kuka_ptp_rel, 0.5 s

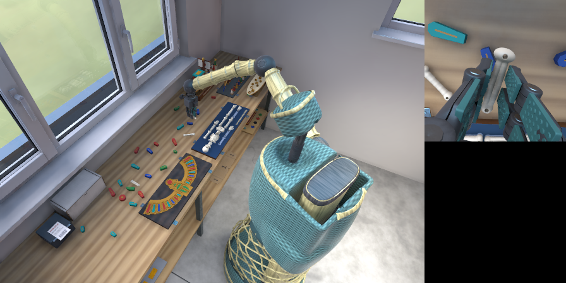R joints 119 13 40 78 -47 -60 32, 878 -49 81, 0 1 -100, 15 -99 -1, 19. Torso joints 524. Base. Camera -314 748 1348, 52 -43 -73, -63 -78 1

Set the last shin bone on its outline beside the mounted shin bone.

PTP_REL {A1 1.28, A2 7.54, A3 1.26, A4 6.95, A5 -6.08, A6 0.09, A7 -18.33}
GRIP(13.1)
